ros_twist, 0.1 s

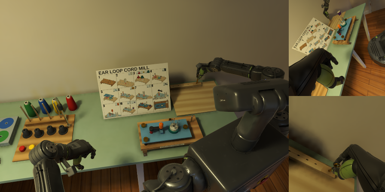R 642 -408 853, 14 12 -98, 93 -36 8, 0, tips 15 36 124, 16 53 126, 6 44 69, -9 40 61, -21 40 55. L 332 431 996, -1 -1 -100, -40 92 0, 25, tips 15 -19 125, 15 -74 125, 7 -44 74, -10 -40 66, -21 -39 60. Base. Camera -144 405 1770, 63 -32 -71, -48 -88 -3

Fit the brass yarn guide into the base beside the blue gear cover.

right_twist: {linear: {x: 0.000, y: 0.000, z: 0.000}, angular: {x: 0.00, y: 0.00, z: 0.00}}
right_gripper: {position: 0.000}
right_thumb: {thumb_x: -0.001, thumb_y: 0.018, thumb_z: -0.002}
right_index: {index_x: 0.000, index_y: 0.000, index_z: 0.000}
right_middle: {middle_x: 0.000, middle_y: 0.000, middle_z: 0.000}
right_ring: {ring_x: 0.000, ring_y: 0.000, ring_z: 0.000}
right_little: {little_x: 0.000, little_y: 0.000, little_z: 0.000}
left_twist: {linear: {x: 0.000, y: 0.000, z: 0.000}, angular: {x: 0.00, y: 0.00, z: 0.00}}
left_gripper: {position: 0.025}
left_thumb: {thumb_x: 0.000, thumb_y: 0.000, thumb_z: 0.000}
left_index: {index_x: 0.000, index_y: 0.000, index_z: 0.000}
left_middle: {middle_x: 0.000, middle_y: 0.000, middle_z: 0.000}
left_ring: {ring_x: 0.000, ring_y: 0.000, ring_z: 0.000}
left_little: {little_x: 0.000, little_y: 0.000, little_z: 0.000}
cmd_vel: {linear: {x: 0.000, y: 0.000}, angular: {z: 0.00}}
